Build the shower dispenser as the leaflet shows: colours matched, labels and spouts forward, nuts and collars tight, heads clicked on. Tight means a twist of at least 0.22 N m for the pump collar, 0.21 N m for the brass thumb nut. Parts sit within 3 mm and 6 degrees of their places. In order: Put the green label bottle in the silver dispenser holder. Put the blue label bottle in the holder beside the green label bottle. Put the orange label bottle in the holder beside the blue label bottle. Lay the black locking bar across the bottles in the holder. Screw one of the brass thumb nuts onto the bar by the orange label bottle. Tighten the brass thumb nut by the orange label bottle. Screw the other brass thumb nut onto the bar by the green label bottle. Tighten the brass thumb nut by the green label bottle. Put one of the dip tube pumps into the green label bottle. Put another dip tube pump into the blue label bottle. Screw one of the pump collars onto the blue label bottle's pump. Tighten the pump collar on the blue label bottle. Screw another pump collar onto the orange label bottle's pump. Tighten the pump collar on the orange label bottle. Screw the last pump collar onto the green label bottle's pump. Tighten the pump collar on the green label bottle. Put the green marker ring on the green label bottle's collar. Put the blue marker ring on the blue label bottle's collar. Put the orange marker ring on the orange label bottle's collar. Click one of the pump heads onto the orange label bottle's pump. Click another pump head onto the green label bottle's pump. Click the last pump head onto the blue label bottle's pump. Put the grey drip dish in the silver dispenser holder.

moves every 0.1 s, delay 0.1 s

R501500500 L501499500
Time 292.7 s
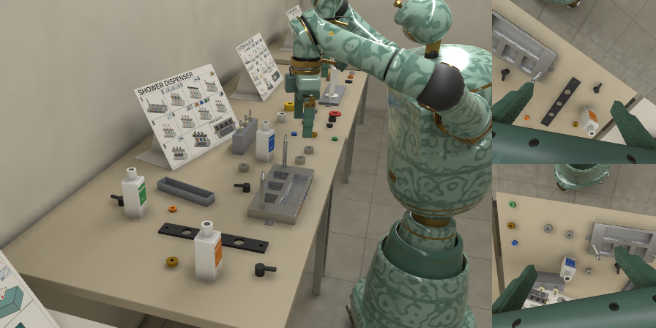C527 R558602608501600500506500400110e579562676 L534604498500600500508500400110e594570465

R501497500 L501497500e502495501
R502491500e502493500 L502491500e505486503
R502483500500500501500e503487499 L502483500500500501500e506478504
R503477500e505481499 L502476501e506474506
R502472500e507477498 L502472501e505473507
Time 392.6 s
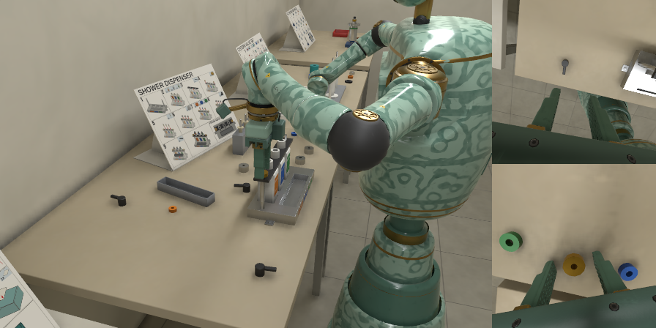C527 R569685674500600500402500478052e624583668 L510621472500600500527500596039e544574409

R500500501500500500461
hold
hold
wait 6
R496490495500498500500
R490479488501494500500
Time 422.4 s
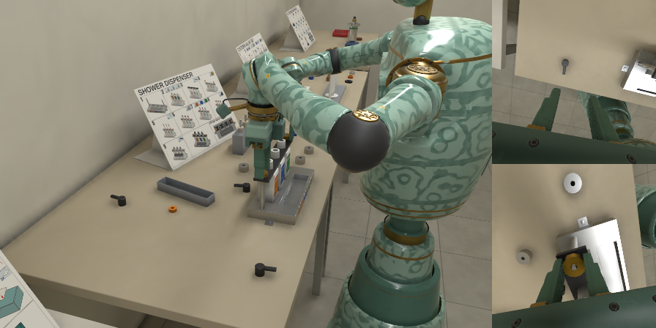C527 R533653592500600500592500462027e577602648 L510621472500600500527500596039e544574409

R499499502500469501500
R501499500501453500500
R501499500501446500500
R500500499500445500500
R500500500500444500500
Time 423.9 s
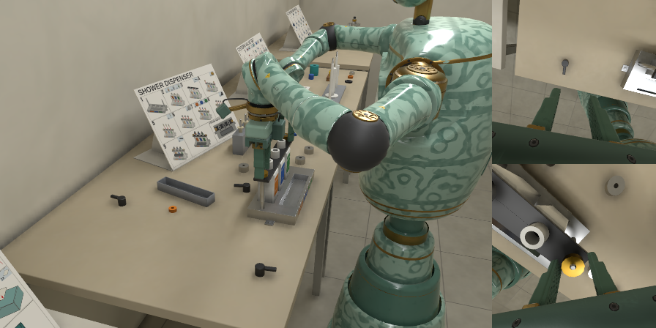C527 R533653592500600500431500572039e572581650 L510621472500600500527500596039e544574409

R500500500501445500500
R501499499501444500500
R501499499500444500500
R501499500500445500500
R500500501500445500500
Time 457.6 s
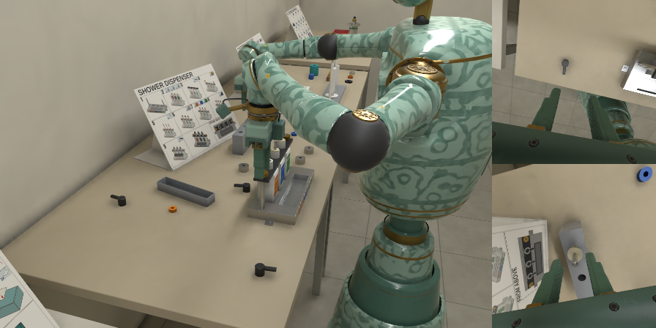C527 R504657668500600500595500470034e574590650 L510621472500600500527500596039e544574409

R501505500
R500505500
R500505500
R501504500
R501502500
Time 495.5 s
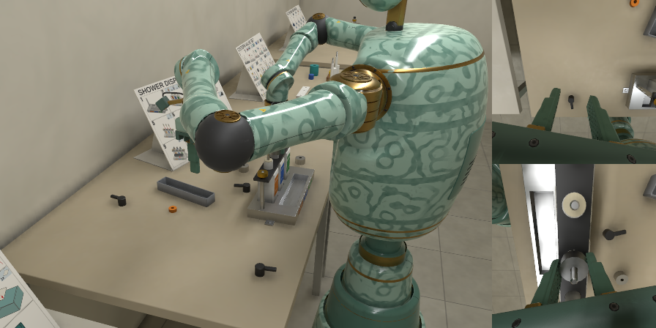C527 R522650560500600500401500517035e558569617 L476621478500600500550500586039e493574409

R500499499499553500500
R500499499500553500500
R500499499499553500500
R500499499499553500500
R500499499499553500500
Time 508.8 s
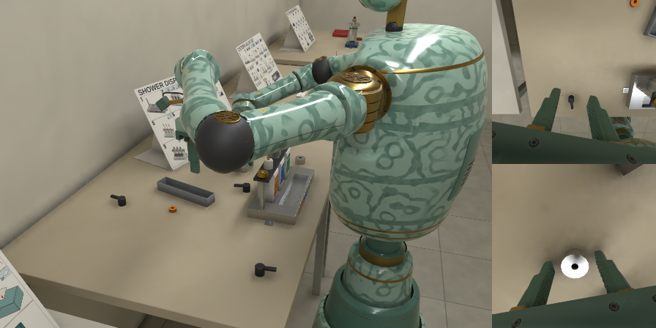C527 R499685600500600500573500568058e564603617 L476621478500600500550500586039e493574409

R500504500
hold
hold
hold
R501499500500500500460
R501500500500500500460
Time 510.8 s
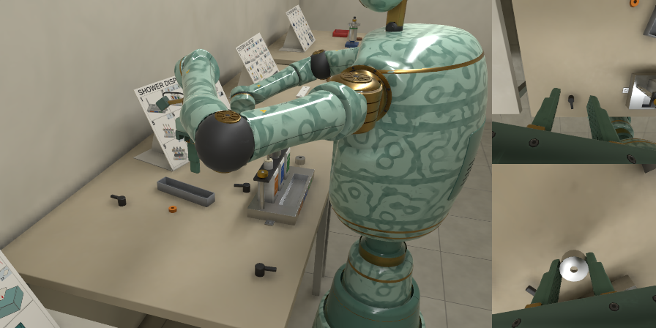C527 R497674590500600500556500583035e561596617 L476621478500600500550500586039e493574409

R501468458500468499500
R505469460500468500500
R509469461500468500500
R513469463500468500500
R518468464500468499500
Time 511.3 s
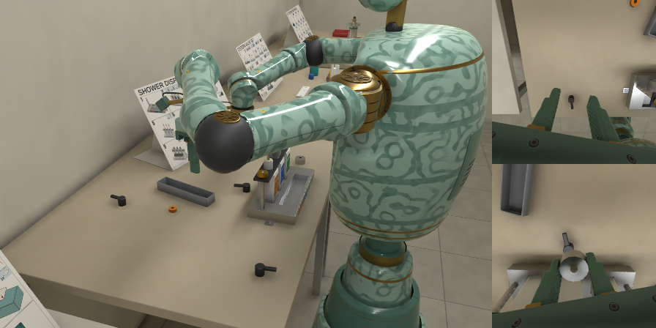C527 R498657567499600500500500600035e553584611 L476621478500600500550500586039e493574409

R523468465500468499500
R528468466500469500500
R531469467500471500500
R527477472500478499500
R520486479500486499500
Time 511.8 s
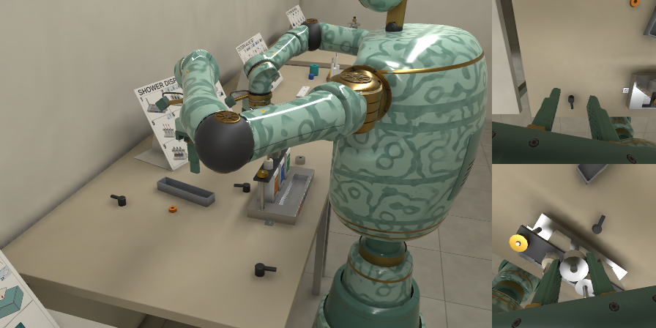C527 R510640549499600500444499583035e550571608 L476621478500600500550500586039e493574409

R512494487500492499500
R507498493499496500500
R503499497499498500500
hold
hold
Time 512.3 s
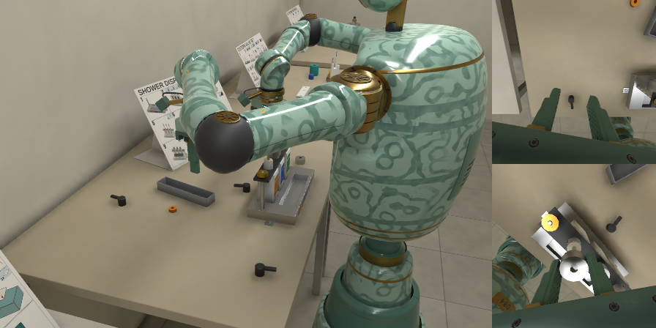C527 R517636542500600500432500573035e549568606 L476621478500600500550500586039e493574409

hold
R500500500
R499502500
R499503499
R500504499
R500505500
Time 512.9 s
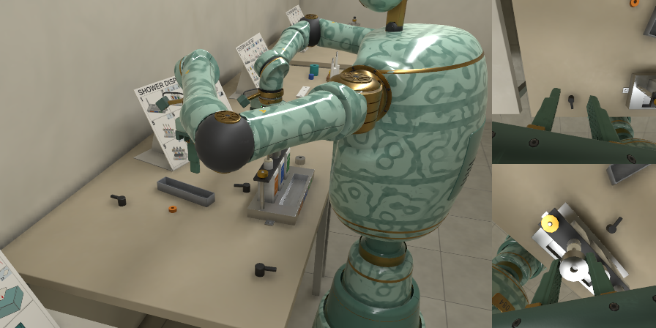C527 R516637542500600500432500573035e549569605 L476621478500600500550500586039e493574409

R500505500
R501505500
R501505500
R500505500
R500504500
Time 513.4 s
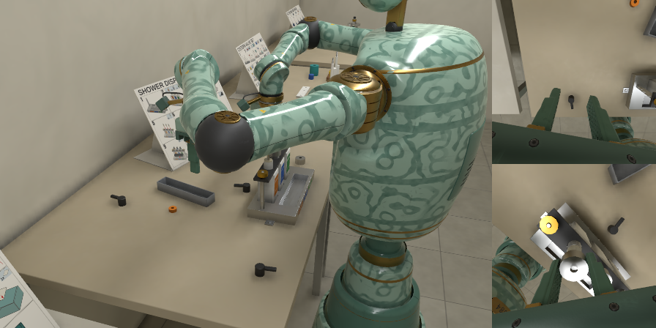C527 R516640542500600500432500573035e549570605 L476621478500600500550500586039e493574409

R500504500
R501505500
R501505500e499507499
R500505500
R500505500
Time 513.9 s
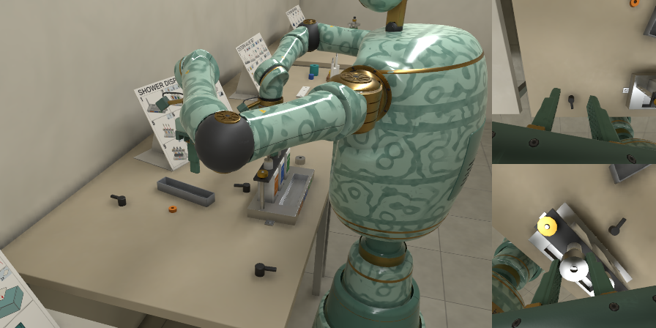C527 R516642542500600500432500573035e548573605 L476621478500600500550500586039e493574409

R500505500
R501505500
R501504500
R501504500
R500505500
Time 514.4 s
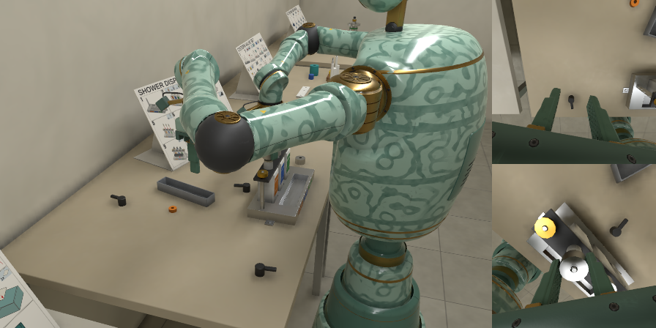C527 R516645542500600500432500573035e548575605 L476621478500600500550500586039e493574409

R500505500
R500505500
R500505500
R501504500
R501499500
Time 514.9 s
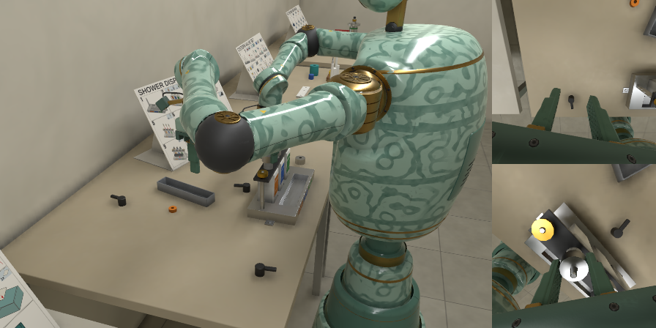C527 R516648542500600500432500573035e548576605 L476621478500600500550500586039e493574409

hold
hold
hold
hold
R500500500
R500501500500498500514
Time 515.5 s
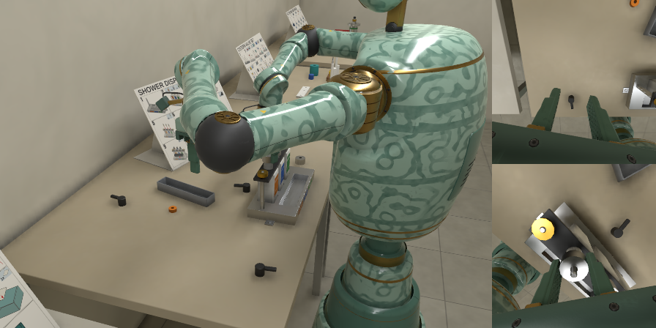C527 R516648542500600500432500573035e548576605 L476621478500600500550500586039e493574409

R500502499500493500511
R500503499500484500500
R500502500500470500500
R501500500501459500500
R501499500501455500500
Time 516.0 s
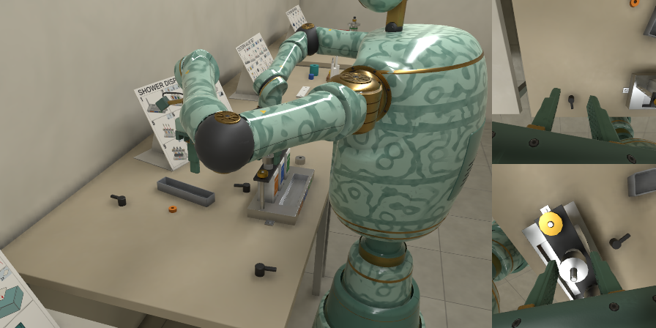C527 R516649542500600500412500547046e548575604 L476621478500600500550500586039e493574409

R501499500500461500460
R500500500500479500460
R500500500500503500490
R500500500499529500490
R500500500499548500490
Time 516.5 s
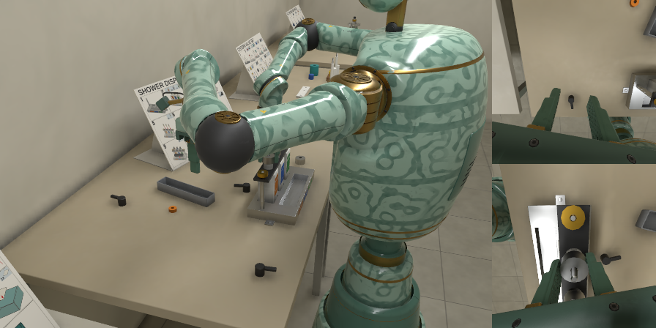C527 R516649542500600500401500515035e547571603 L476621478500600500550500586039e493574409

R500500500500555500500
R500500500500555500500e501517502
R500500500499555500500
R500500500499555500500
R500500500499554500500
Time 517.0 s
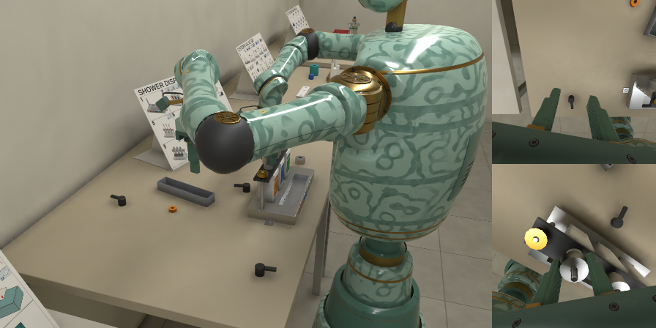C527 R516649542500600500460500592035e548579605 L476621478500600500550500586039e493574409

R500500500499555500500
R500500500499556500500
R500500499499555500500
R500499499499554500500
R500499499499555501500
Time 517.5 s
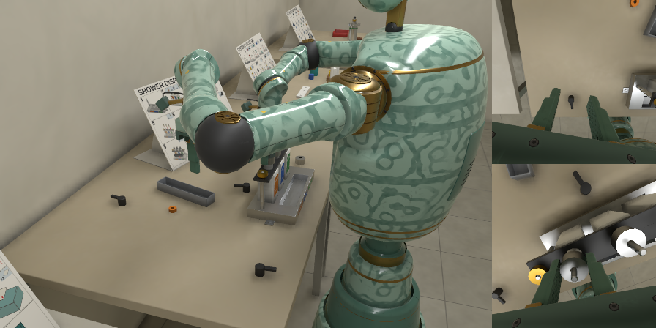C527 R516649542500600501558499582034e549587605 L476621478500600500550500586039e493574409

R500499500499555501500e505522500
R499499500499555501500
R499499499499555501500
R499499499499555501500e502510498
R499499499499555501500
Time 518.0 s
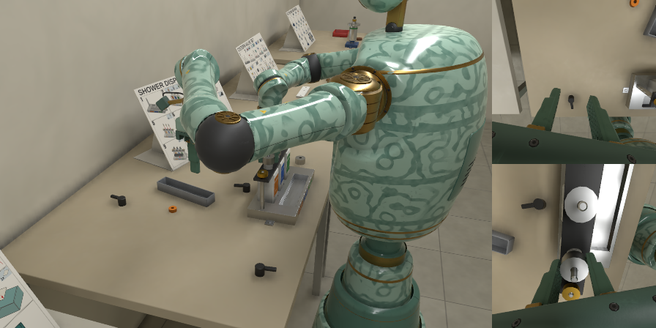C527 R516649542500600501600500492034e551597605 L476621478500600500550500586039e493574409

R499499499499555501500
R498499499499555501500
R498499500499546500500
R498499500499525501500
hold
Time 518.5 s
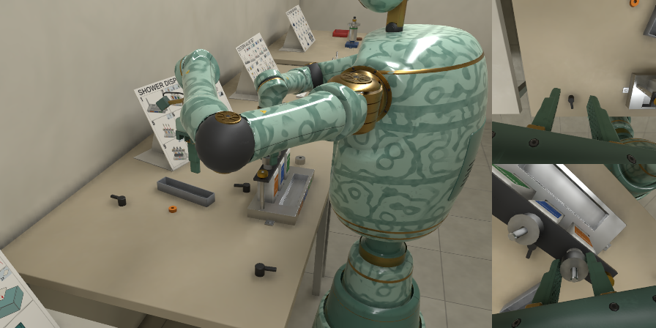C527 R517649542501600500554500416034e553604603 L476621478500600500550500586039e493574409

hold
R500500500500500500500
hold
hold
hold
R500500500500500500500
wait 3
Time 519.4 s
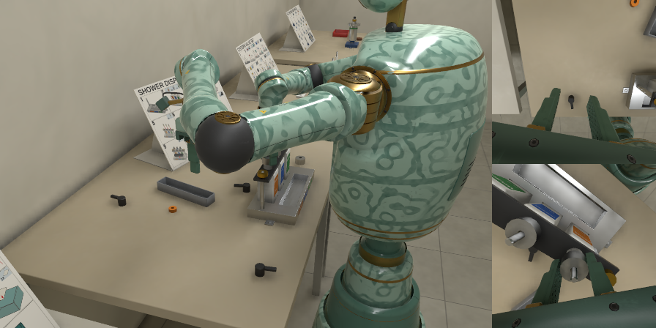C527 R517649542500600500551500414034e553605603 L476621478500600500550500586039e493574409

hold
R499499500500493500514
R498499500500485501512
R499499500500469500500
R500500500500453500500
R501500500500446500500
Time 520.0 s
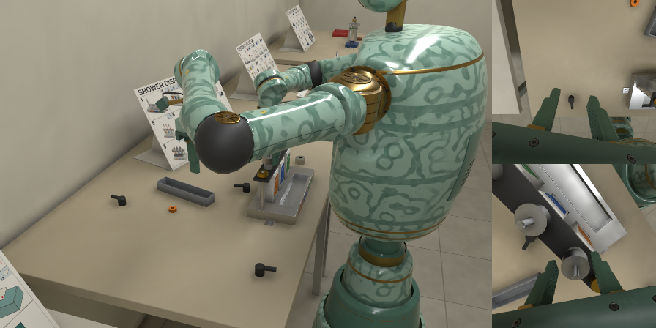C527 R516649542500600500577500436046e553603604 L476621478500600500550500586039e493574409

R501499499501445500500
R501499499501445500500
R500499500500445500500
R500499500500445500500
R501500500500444501500
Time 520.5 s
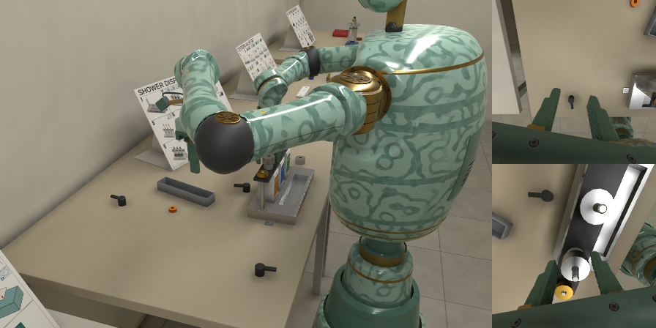C527 R516649542500600500594500533046e550592605 L476621478500600500550500586039e493574409

R501500500500445500500
R501499500501445500500
R501499499501445500500
R501500500500445500500e498488499
R500499500500444500500
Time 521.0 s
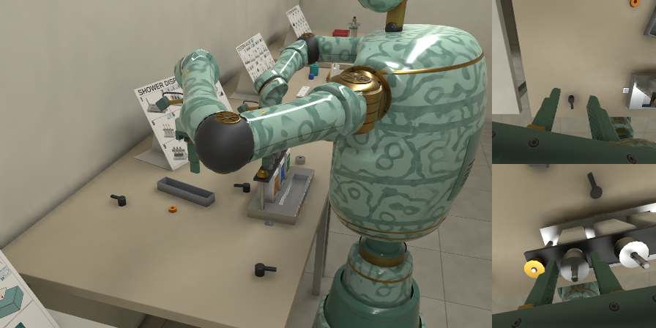C527 R516649542500600501519499598046e548582605 L476621478500600500550500586039e493574409

R500499500500445500500
R500499500500445500500
R501500500500444500500
R501500500500445501500
R501500500500445500500
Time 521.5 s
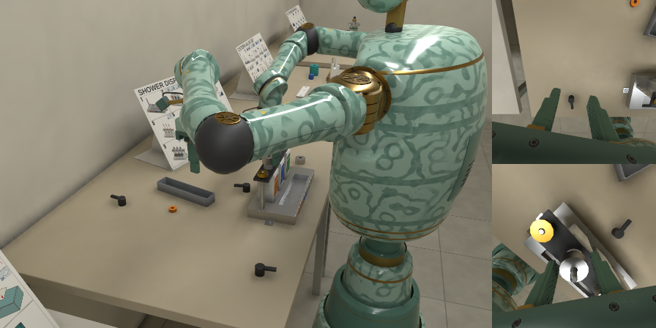C527 R516649542500600500425500566046e547575604 L476621478500600500550500586039e493574409

R501499500501445500500
R500499500501445500500
R500500499500444500500
R500500500500444500500
R501499500500445500500
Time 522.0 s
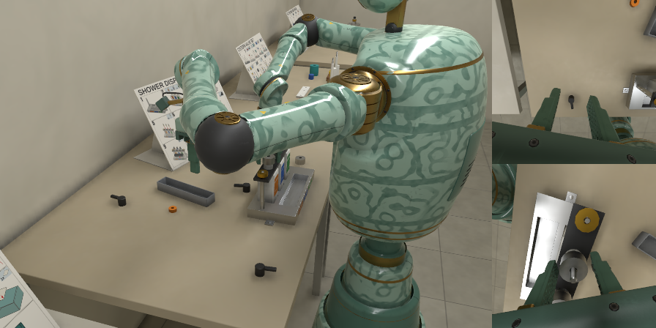C527 R516649542500600500405500469046e547568602 L476621478500600500550500586039e493574409

R501499500500445500500
R501500500500445500500
R501500500501449500460
R500499500501468500460
R500499500500492500460
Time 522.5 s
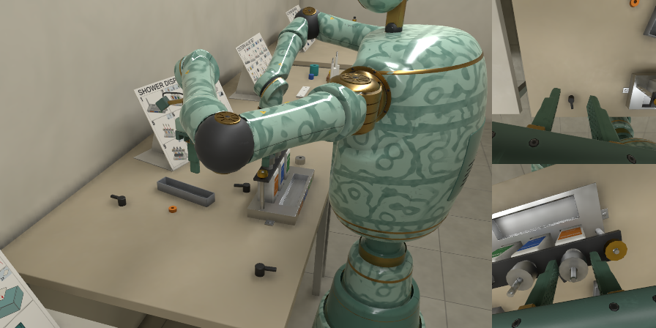C527 R516649542500600500472500404035e546562599 L476621478500600500550500586039e493574409

R500499500499520500490e501506504
R500500500500541500490
R500500499500551500490
R500499499499552500500
R500499500499552500500
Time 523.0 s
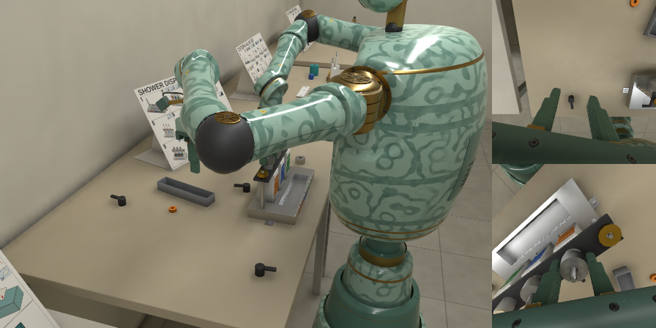C527 R516649542500600501425500434035e546565600 L476621478500600500550500586039e493574409

R500499500499552500500
R500499500499552500500
R500499500499552500500e502514506
R500499500499552500500
R500499500499552501500
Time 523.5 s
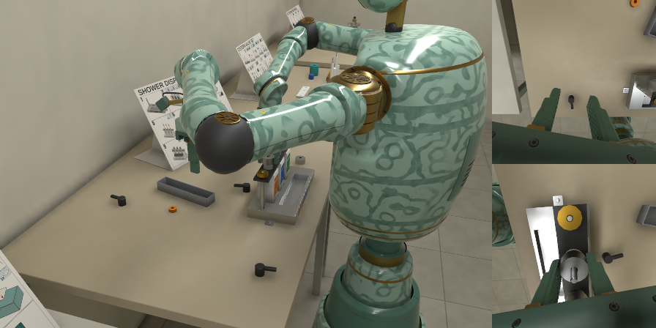C527 R516650542500600500403500525035e547570602 L476621478500600500550500586039e493574409

R500499500499552501500
R500499500499552500500
R500499500499551500500
R500499500499551500500
R500499499499552500500
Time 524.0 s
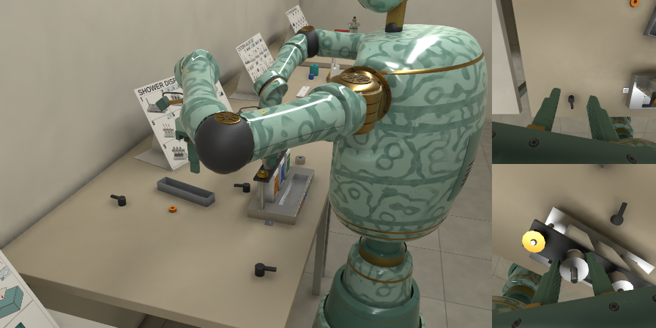C527 R516650542500600500465500594035e548577604 L476621478500600500550500586039e493574409

R500499499499552500500
R500499499499552500500
R500499500499552500500e503519501
R500499500499552501500
R500499500499552501500
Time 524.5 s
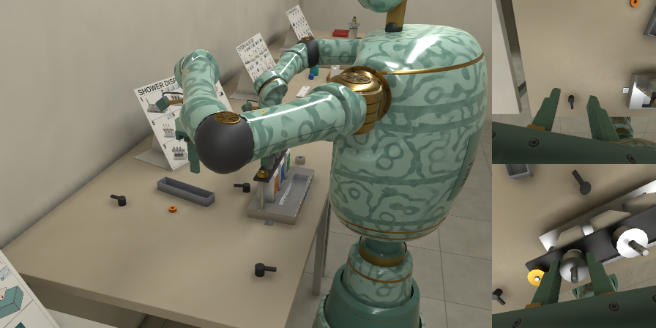C527 R516650542500600501558499581035e549585605 L476621478500600500550500586039e493574409

R499499500499552501500
R499499500499552501500
R499499500499552501500
R499499500499552501500
R499499500499552501500
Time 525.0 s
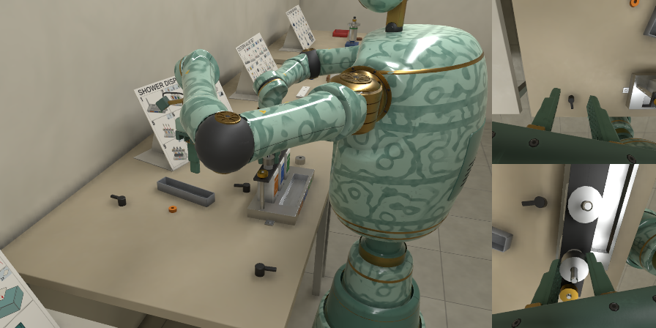C527 R516650542501600501600499498035e550594605 L476621478500600500550500586039e493574409

R499499500499548501500
R499499500499530501500
R499499500499511501500
hold
hold
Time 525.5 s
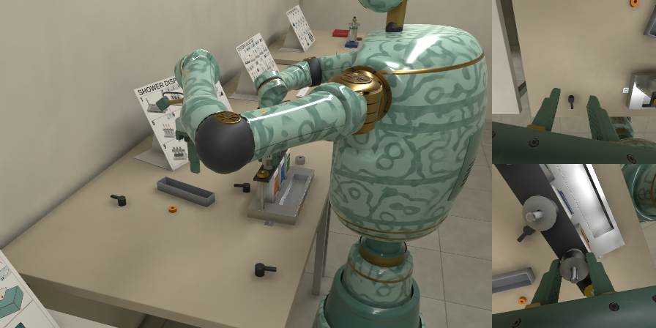C527 R516650542501600500583500444035e552600604 L476621478500600500550500586039e493574409

R500500500500500500500
hold
hold
hold
R500500500500500500500
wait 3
R499499500500493501514
R499499500500484501511
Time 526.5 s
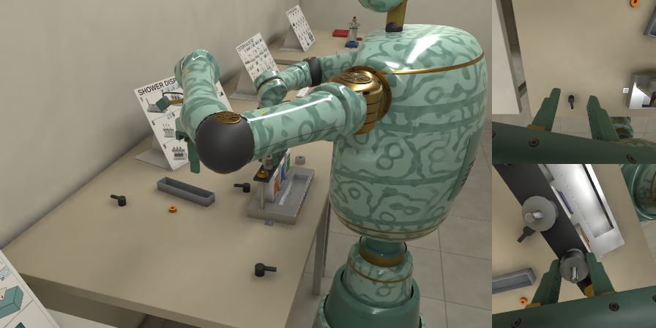C527 R516650542501600500583500444035e552600604 L476621478500600500550500586039e493574409

R500499500500469500500
R501499499500454500500
R501499499500446501500
R501500500501444501500
R501500500501445500500
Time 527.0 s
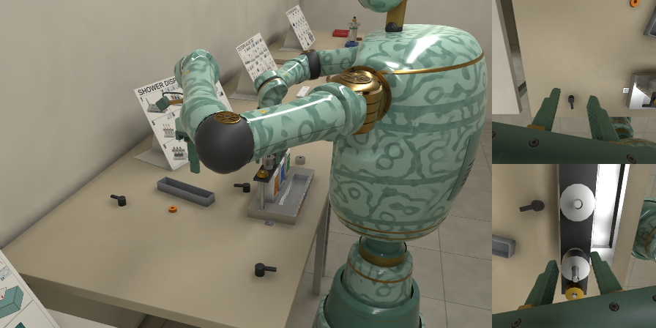C527 R516650542500600500600500505046e551594605 L476621478500600500550500586039e493574409

R501499499501445500500
R500499500500445500500
R500499500500445500500
R500499500500444500500
R501500500501444500500
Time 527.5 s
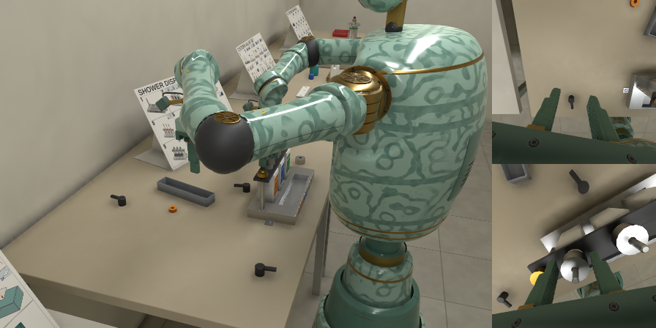C527 R516650542500600500546500589046e549584605 L476621478500600500550500586039e493574409

R501500500501445500500
R501499500500445500500
R501499500500445500500e500489500
R501500500500445500500
R501500500500445500500
